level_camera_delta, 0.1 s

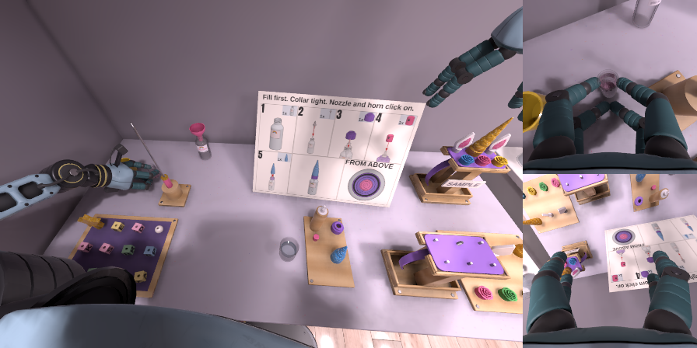R 362 195 310, 0 100 0, -96 0 29, 112, tips 19 -66 131, 19 66 131, -19 66 131, -19 -66 131. L -362 527 409, 38 72 58, 83 0 -55, 20, tips 19 16 131, 19 -20 131, -19 -7 127, -19 7 127. Base. Head 17 52. Camera 559, 0 79 62, 100 0 0

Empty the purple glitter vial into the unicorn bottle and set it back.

R500500500500500500500 L501485504497500500485t500490497i500514495m500502499r500498499 B500500500
